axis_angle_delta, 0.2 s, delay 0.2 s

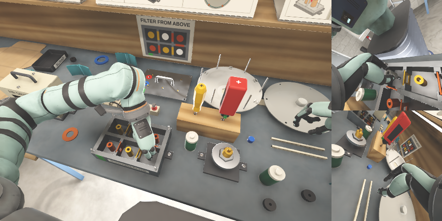R 457 -257 954, 0 0 -100, 46 89 0, 12, tips 12 22 105, 13 57 106, 6 36 62. L 291 139 919, -1 1 -100, 70 71 0, 4, tips 13 -28 105, 13 -53 105, 6 -38 53. Base. Head 17 46. Camera 140 23 1350, 56 20 -80, 28 -96 -4

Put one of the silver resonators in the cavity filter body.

right position: 0.0 0.0 0.0; rotation: 0.58 -0.14 -0.80 0.1; gripper: 1.2; thumb: 0.0 0.0 0.0; index: 0.0 0.0 0.0; middle: 0.0 0.0 0.0
left position: 0.0 0.0 -0.7; rotation: 0.42 -0.78 0.47 0.1; gripper: 0.1; thumb: 0.1 -1.1 -0.3; index: 0.1 1.1 -0.3; middle: 0.0 0.1 0.1
base: 0.0 0.0 0.0
head: 0.1 0.0
